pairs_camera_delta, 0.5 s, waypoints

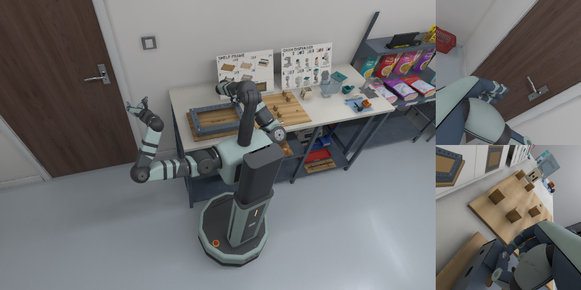R 125 -281 1790, -4 64 77, 98 -14 16, 2, tips 15 28 91, 15 48 92, 5 38 53, -8 37 46. L -408 -221 1328, -9 -74 67, 95 -27 -17, 81, tips 13 10 103, 18 -89 104, 3 -89 105, -11 -90 102. Base. Camera 2081, 4 -64 -77

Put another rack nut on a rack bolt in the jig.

R: position x=-4 y=+1 z=-2 rotation rx=-1.2 ry=+21.6 rz=+25.9 grip=-2 thumb thumb_x=+1 thumb_y=+9 thumb_z=-4 index index_x=+2 index_y=-9 index_z=-5 middle middle_x=+0 middle_y=+0 middle_z=+1 ring ring_x=+0 ring_y=+0 ring_z=+0 | L: position x=+0 y=+0 z=+0 rotation rx=+0.0 ry=+0.0 rz=+0.1 | base forward=+0 left=+0 turn_left=+0.0
